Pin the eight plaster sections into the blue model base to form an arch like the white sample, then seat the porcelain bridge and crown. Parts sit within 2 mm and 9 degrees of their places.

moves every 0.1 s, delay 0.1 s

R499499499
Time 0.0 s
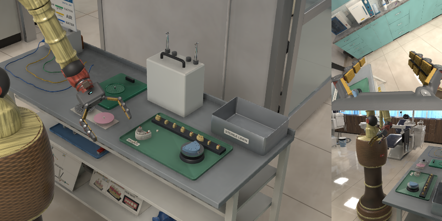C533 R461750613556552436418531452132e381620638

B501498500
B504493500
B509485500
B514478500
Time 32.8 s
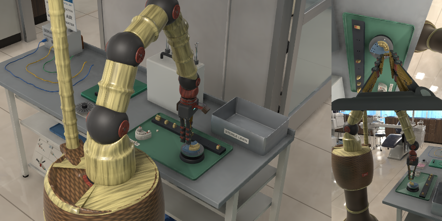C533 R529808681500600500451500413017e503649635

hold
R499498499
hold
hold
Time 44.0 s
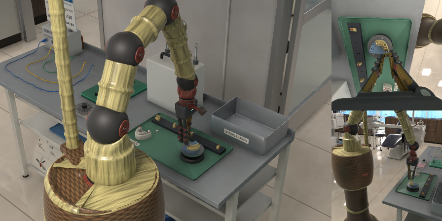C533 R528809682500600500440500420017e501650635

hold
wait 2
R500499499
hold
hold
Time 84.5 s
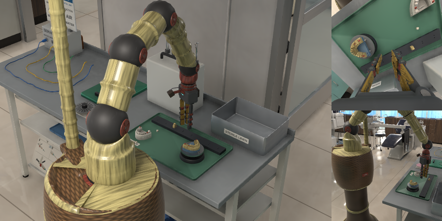C533 R529808711500600500451500587032e500660646

R489498521501445500500
R489498521501445500500
R489499520500446501500
R490498520500447501500
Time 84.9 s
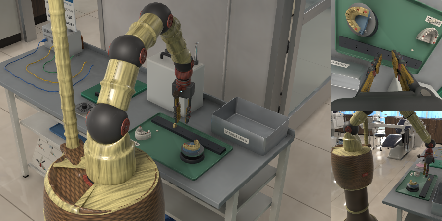C533 R525808720500600500403500525032e497663650

R489500520501448500500
R490502519501450500500
R491509516501456500500
R492517512501464501500
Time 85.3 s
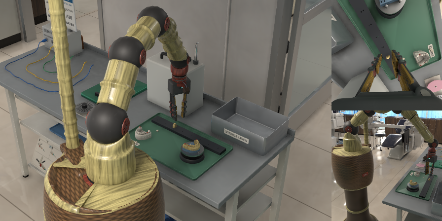C533 R521809729500600499412500452032e494668655

R494520508501474501500
R497517506501483500500
R498510502501490500500
R499504499
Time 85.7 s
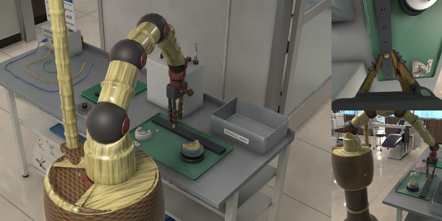C533 R519818733500600499434499425032e494676659

R499499499501499500500
hold
hold
hold
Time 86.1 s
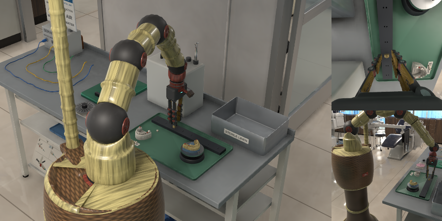C533 R518819733499600500436500424032e494678659

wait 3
R500500498
R500502498
R500507499
R499510499
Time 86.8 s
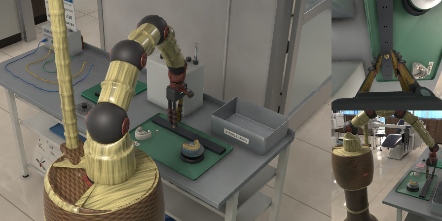C533 R518819733499600500435500424032e494678659

R499511498
R500507499500500499482
R500504499
hold
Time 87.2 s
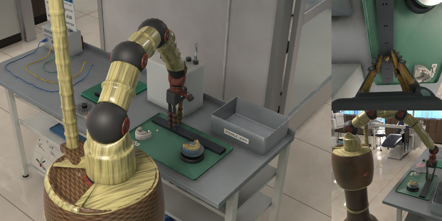C533 R519824733500600500435499424032e494682660

hold
hold
hold
R499499499500500500487
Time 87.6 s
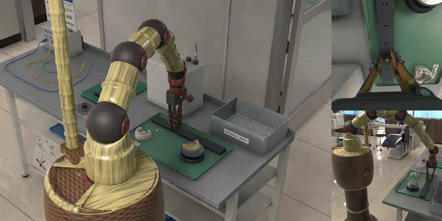C533 R518825733500600500435500424023e494683661

hold
hold
R500499498501500500493
hold
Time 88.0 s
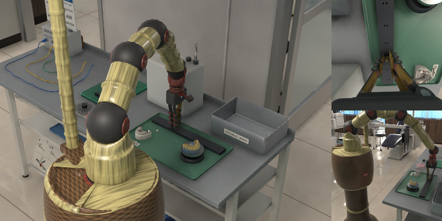C533 R518825733500600499435500424017e494683661

hold
R500496498
R500492498
R500482498500501500500
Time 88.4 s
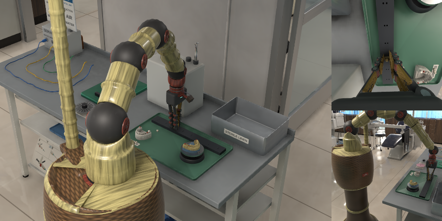C533 R518825733500600500435500424017e494682661

R500471498500503500500
R501462495500511500500
R503461490499520500500
R506467485499532500500
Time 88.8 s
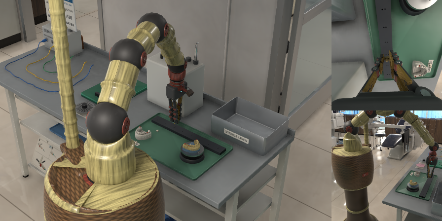C533 R519815732500600501430501429017e493674658

R508476482499543500500
R509487479499549500500
R509494478500551500500
R509498478500552500500
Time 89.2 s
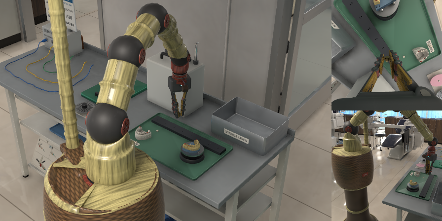C533 R522805726500600500402500479017e495664652

R510497478500553500500
R509498477499552500500
R509498478499552500500
R509498478499552500500
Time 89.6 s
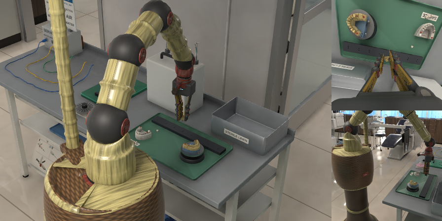C533 R526804717500600500415500553017e497660648

R509497478499552499500
R509498477499553499500
R509498478500553499500
R509498478500552500500
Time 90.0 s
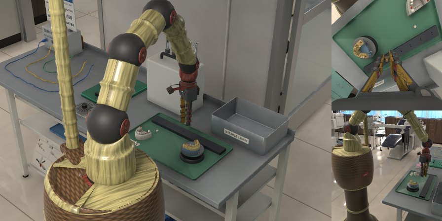C533 R530804708500600500476500597017e500657644

R509498478500551500500
R509498480499548499500
R507499481499543499500
R506501485500536499500
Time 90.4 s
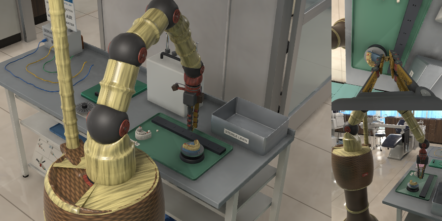C533 R535805699500600500548500588017e503654640

R504504488500528500500
R502508491500519500500
R501509494500511500500
R501506496500505500500
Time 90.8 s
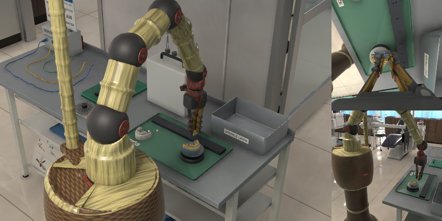C533 R537807695500600500580500560017e505655638

R500502498500502499500
hold
hold
R500498499
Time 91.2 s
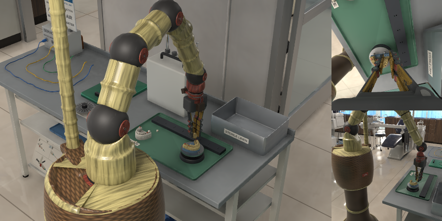C533 R537809694500600500583500555017e505656639

hold
hold
hold
hold
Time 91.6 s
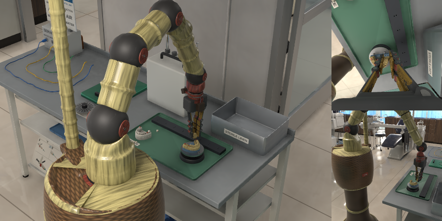C533 R537809694500600500583500556017e505656639

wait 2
R499499498
R499502498500501501500
R499504498
R500504498501501500500
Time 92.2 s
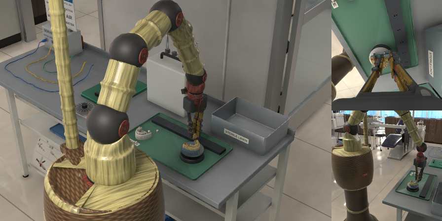C533 R537810694499600499584501555017e505657639

R500503498
R500501497
R500500497
R500500498
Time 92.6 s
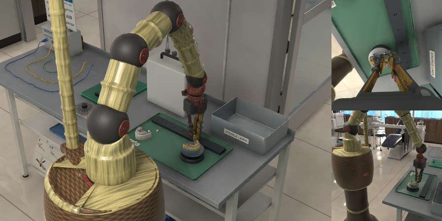C533 R537812694500600500584500554017e506658640

R499501498
R499502499
R500503499
R500503498
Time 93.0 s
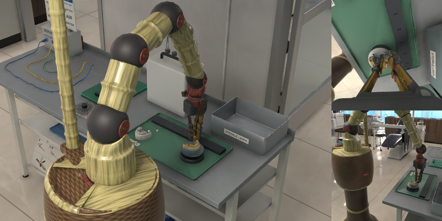C533 R537813694500600500584500554017e506659640

R499502498
R499502498
R499502498
R499501498
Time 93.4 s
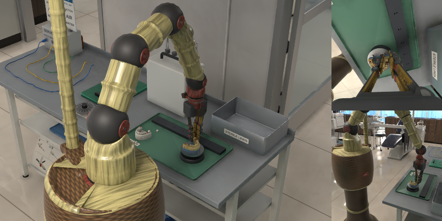C533 R537815694500600500584500554017e506660640

R499498499
hold
R500498498
R500498498
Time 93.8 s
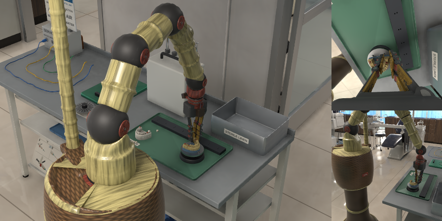C533 R537815694500600500584500554017e506660641

hold
hold
R499498498500500500510
R499498498500500500507
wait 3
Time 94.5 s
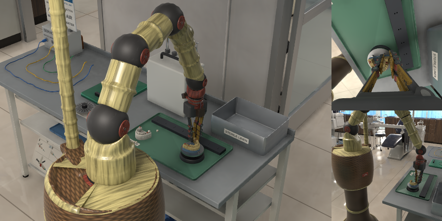C533 R537815693500600500584500554018e507660640

R500498499
hold
hold
hold
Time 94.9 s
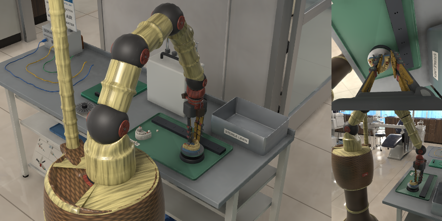C533 R537815693500600500584500554027e507660641

hold
hold
R500495499
R500492499500500500492
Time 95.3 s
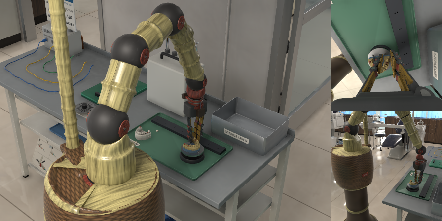C533 R537815693500600500584500554024e507660641

R500486499
R498482499
R494483500500498500500
R486489501500496500500
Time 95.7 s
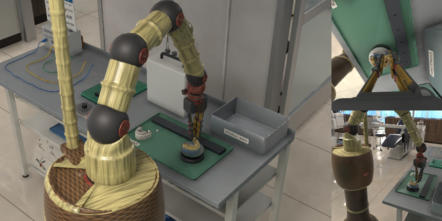C533 R537810694500600500584500555016e506657639

R472494505500492500500
R458497509499488500500
R446498511499484500500
R439498513500482500500
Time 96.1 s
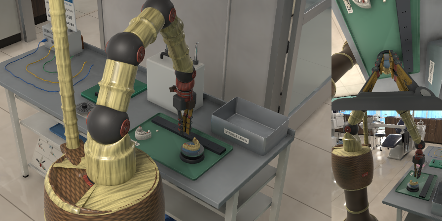C533 R523808697500600499575500566016e499654640

R437499513501481501500
R437499513500481501500
R439498512500482501500
R441499513500483501500
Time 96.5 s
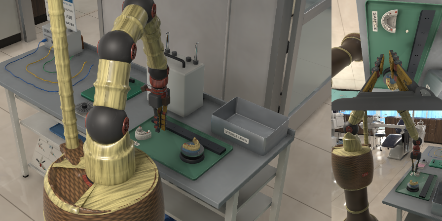C533 R496808703501600499554500584016e484653645

R448504511500484501500
R457511509501487501500
R469520506501491501500
R479526503500493501500
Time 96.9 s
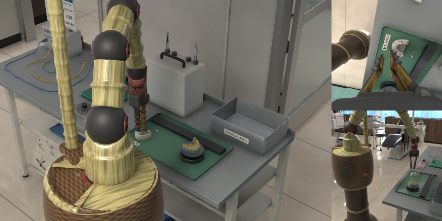C533 R475812708501600499536500593016e470655649

R489525501
R495520500
R498512499
R499505498
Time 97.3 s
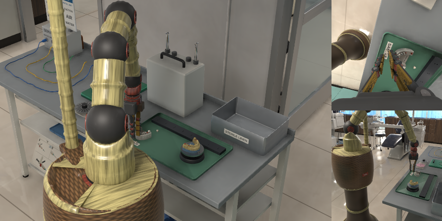C533 R471822709500600499531501595016e467663654

hold
R500498499501499500500
hold
hold
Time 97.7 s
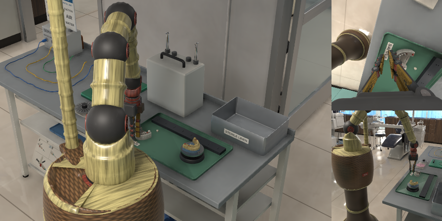C533 R471823709500600499530501595016e467664654

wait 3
R499500498
R499502499500499500500
R498504499500498500500
R499504499
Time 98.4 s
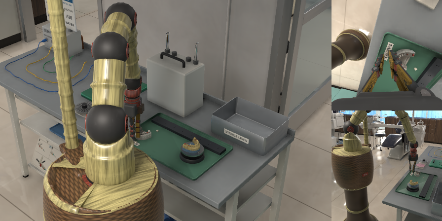C533 R471824709500600499530501595016e467665654

R499504498
R500504498
R500504498
R500504498
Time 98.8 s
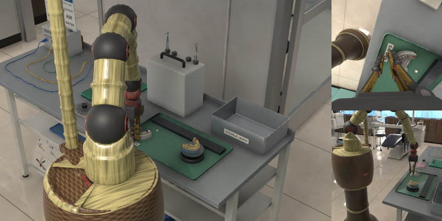C533 R471827709500600499529501596016e467667655

R499503498
R499503498
R499503498
R500502498
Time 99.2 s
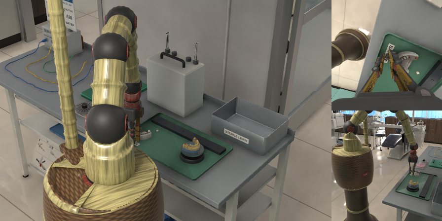C533 R471829708500600499529501596016e467669656

R500502498
hold
R500498498
hold
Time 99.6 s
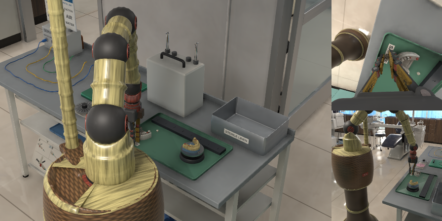C533 R471830708500600500529500596016e467670656

R499498499
R499498499
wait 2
R500498499500500500492
hold
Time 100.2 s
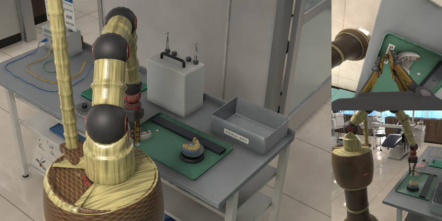C533 R471830708500600499529501596016e467670656

hold
hold
hold
hold
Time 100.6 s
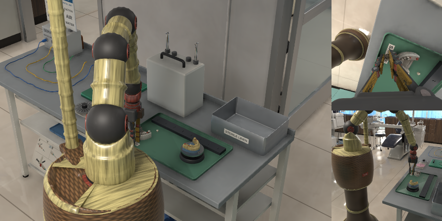C533 R471830708500600499529501596014e467670656

hold
hold
R499498498500500500497
hold
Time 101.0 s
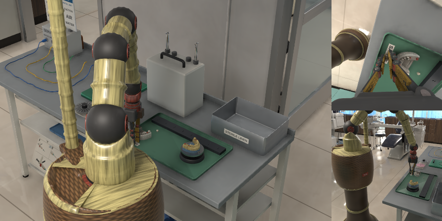C533 R471830708500600499529501596010e467670656

hold
R500498499
R500496499
R500492499
R500482499
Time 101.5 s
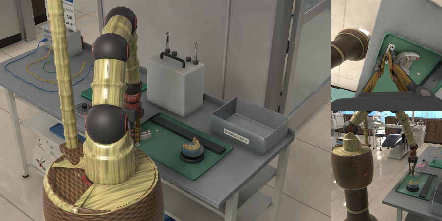C533 R471829708500600499529501596010e467669656

R500472498501499500500
R503463497501495500500
R508460494500489500500
R516464492499478500500
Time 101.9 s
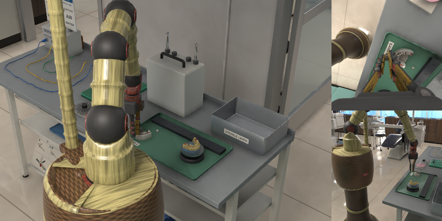C533 R472817708500600500524500597010e467661652

R525473488499466500500
R532484484499456500500
R536492482500451500500
R537497481500448500500
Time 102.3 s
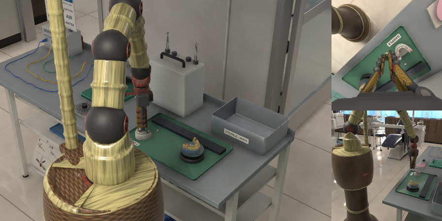C533 R483808703500600500471500596010e473652646

R537498481500447500500
R536498481500447500500
R537498481500447500500
R537498481500447499500
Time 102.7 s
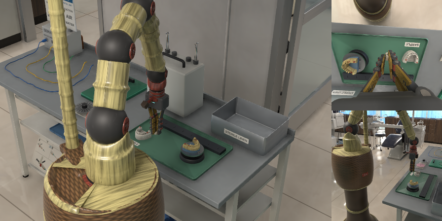C533 R499808695499600501413499549010e483650642

R537498481500447499500
R536498481500448500500
R536498482500449500500
R533499483500453499500
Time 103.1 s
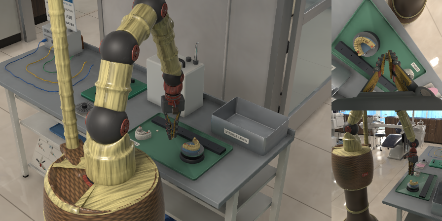C533 R515808688499600501403499474010e493649637

R528499485500459499500
R521499488500468499500
R516499491500476499500
R510501493500484499500
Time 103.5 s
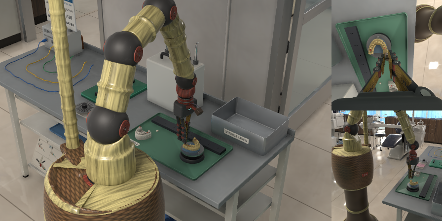C533 R527808683500600501431500428010e500649634

R505502496500491500500
R502501498
R501499499500499499500
hold
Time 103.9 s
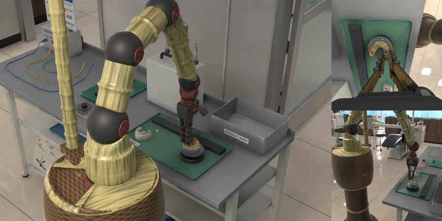C533 R529809682500600500440500420010e502650634

hold
hold
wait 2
R500499498
R500500498500498500500
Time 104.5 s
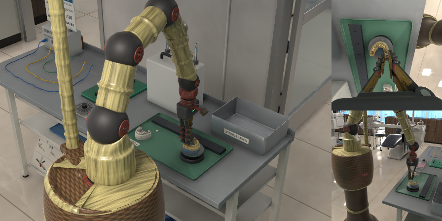C533 R529809682500600500440500420010e502650634

R500502498
R500502499
R500502499500499500500
R499502499
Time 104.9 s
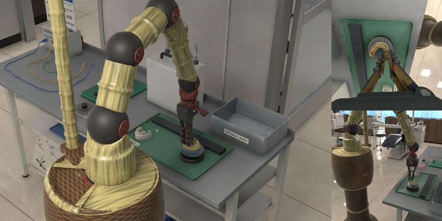C533 R529810681500600500442500419010e502651634

R499502498
R499502498
R500502499
R500502499
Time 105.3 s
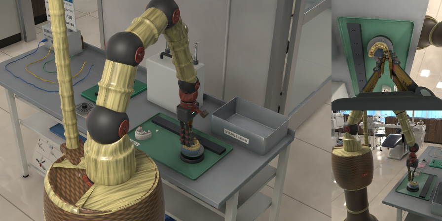C533 R529812681500600500442500418010e503652635

hold
hold
hold
R499499498500500500505
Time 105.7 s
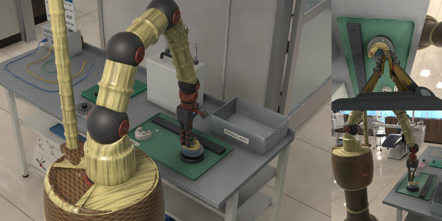C533 R529813682500600500442500418010e503653635

hold
hold
hold
hold
